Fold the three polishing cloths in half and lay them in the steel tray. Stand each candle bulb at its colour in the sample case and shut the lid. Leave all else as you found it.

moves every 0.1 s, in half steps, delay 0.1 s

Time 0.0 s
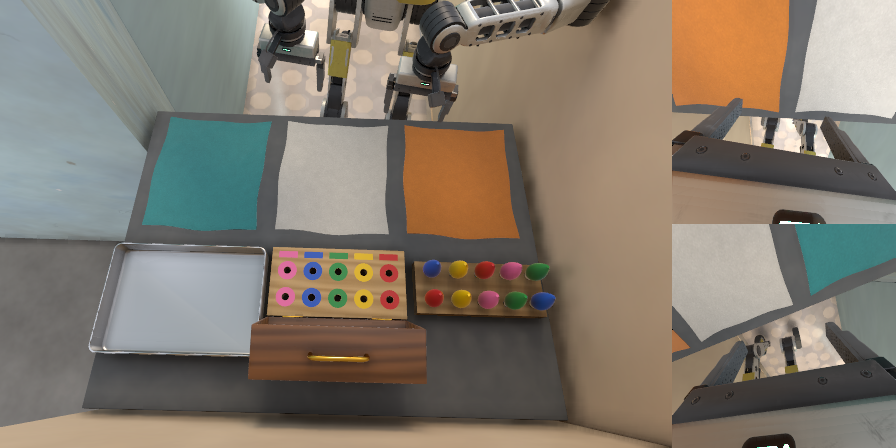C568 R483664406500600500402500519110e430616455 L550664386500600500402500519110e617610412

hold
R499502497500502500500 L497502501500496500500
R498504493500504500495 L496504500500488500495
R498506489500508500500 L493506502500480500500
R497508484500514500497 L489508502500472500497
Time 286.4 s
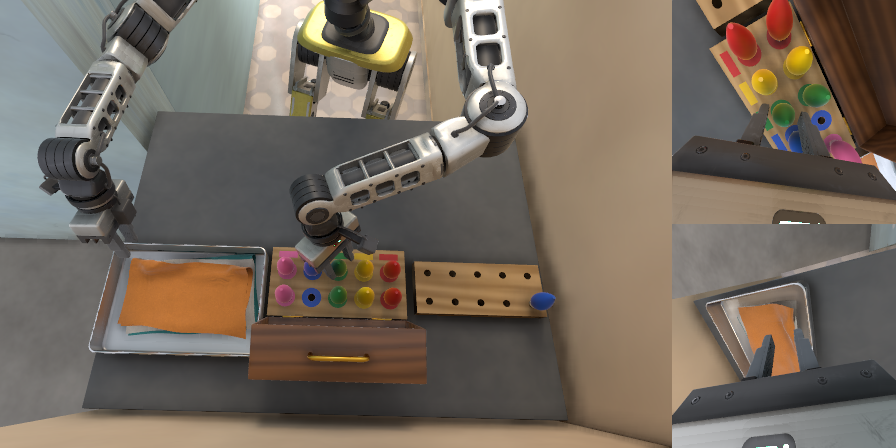C568 R406671309499595467502533595028e413627398 L509673302522595479432500427041e563610340

L527434495501490498500
L541452494500488500500
L554476492500486500500
L568488489500486500500
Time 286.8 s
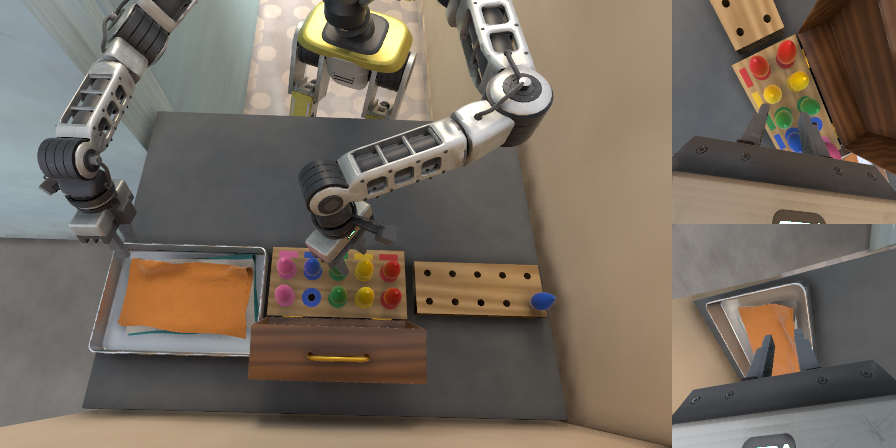C568 R406671309499595467502533595028e413627398 L516662301524595480438500422041e567602340

L577490488500486500500
L584492486500486500500
L590492487500486500500
L593494485500486500500
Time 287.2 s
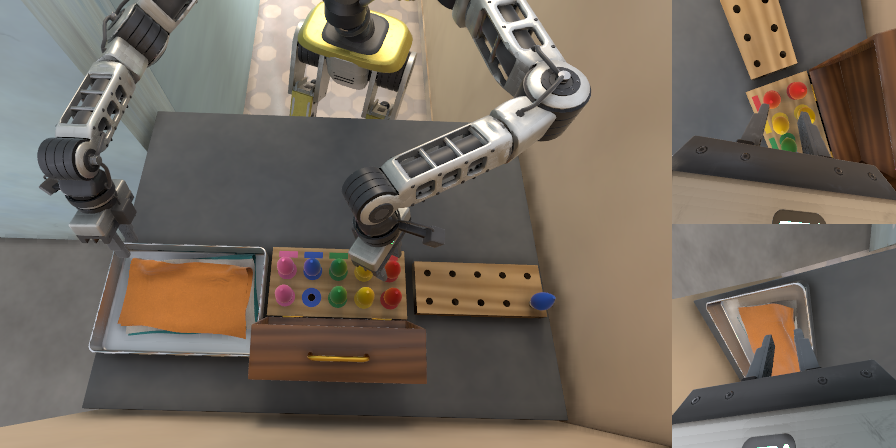C568 R406671309499595467502533595028e413627398 L533660298526595483446500416041e580601342

L595496484500486500500
L593498485503486499500
L590498487501486498500
L588500488500486500500
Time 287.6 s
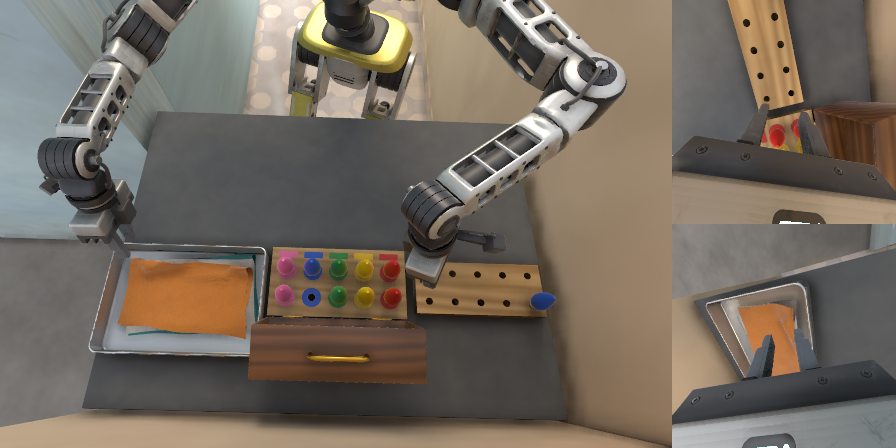C568 R406671309499595467502533595028e413627398 L554659295528595487456500410041e593601347

L586500487500484500500
L584500486500484500500
L584502486500486500500
L586502487500486500500
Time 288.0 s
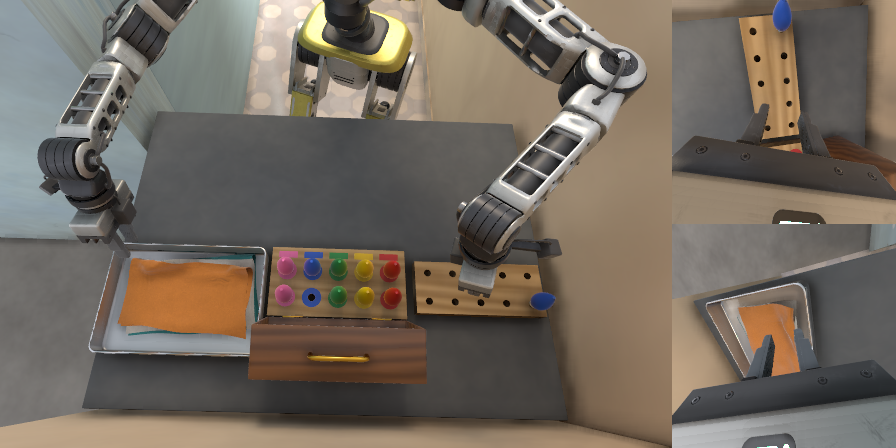C568 R406671309499595467502533595028e413627398 L573659292529595490466500406041e602602352

L586502487501486498500
L586502487501486498500
L583504488500486500500e517496513
L580504487498484499500
